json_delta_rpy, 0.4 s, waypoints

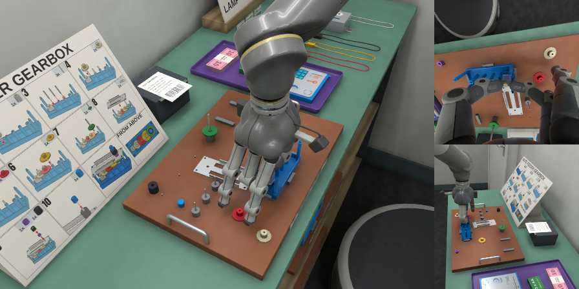R 356 453 72, 0 -7 -100, -2 100 -7, 12, tips 0 -20 158, 30 98 175, 0 16 160, -30 98 175. Camera 82 857 624, 51 -50 -70, -73 -68 -5

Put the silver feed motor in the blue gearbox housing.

{"arm": {"position": {"x": -0.6, "y": 0.1, "z": -9.2}, "rotation": {"roll": 0.0, "pitch": 0.0, "yaw": 0.1}, "grip": 0.00, "thumb": {"thumb_x": 0.0, "thumb_y": 3.6, "thumb_z": -2.0}, "index": {"index_x": 0.0, "index_y": -0.1, "index_z": 0.1}, "middle": {"middle_x": 0.0, "middle_y": -4.7, "middle_z": -2.3}, "ring": {"ring_x": 0.0, "ring_y": -0.1, "ring_z": 0.1}}}
